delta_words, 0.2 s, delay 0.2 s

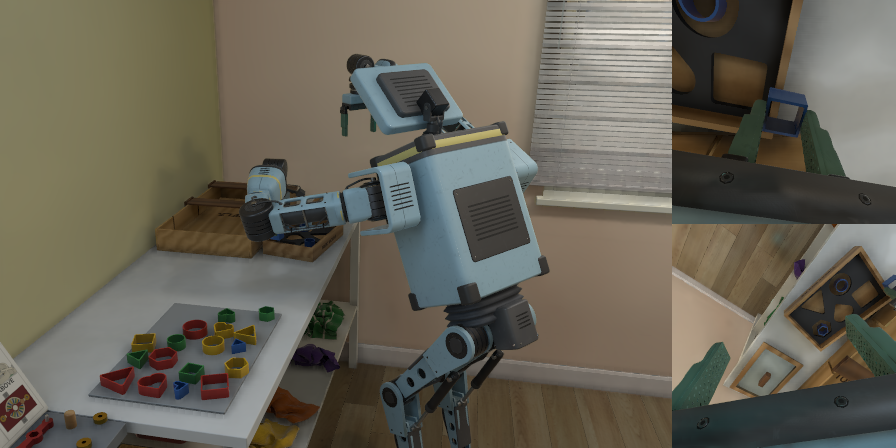R 79 430 2063, 0 100 0, -80 0 -60, 110. L -191 744 1959, 1 100 0, -39 0 -92, 33. Base. Camera 841, 0 35 94, 100 -1 0

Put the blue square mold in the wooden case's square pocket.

R right 0 L right 16 down 16 away 53 tipaway 0 close 4 B500500500
